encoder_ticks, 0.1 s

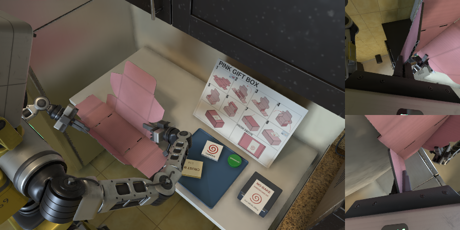R joints 49 23 -70 50 139 -66 97, 491 -26 873, -11 95 -30, -92 2 39, 2. L joints -27 22 7 124 72 -70 76, 300 152 874, 33 -76 -56, 86 0 51, 3. Torso joints 477. Base. Camera 42 -587 1904, 44 40 -80, 67 -75 0
2610,2311,1253,2612,3633,1296,3155,2,1744,2295,2125,3456,2867,1254,2915,3,477,0,0,2048

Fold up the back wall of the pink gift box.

2577,2328,1275,2645,3619,1321,3062,0,1820,2308,2080,3429,2825,1179,3069,0,477,0,0,2048
